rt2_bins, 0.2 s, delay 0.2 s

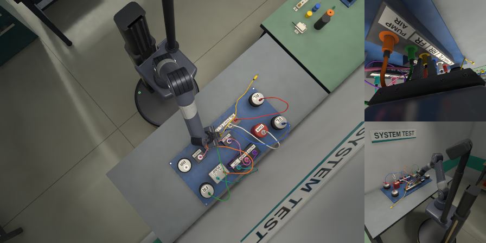R 533 -29 75, 27 50 -82, -89 46 -1, 12. Base. Camera 466 -250 1370, -10 10 -99, 68 73 0

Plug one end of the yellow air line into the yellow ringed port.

0 128 128 128 127 128 128 197 128 128 128
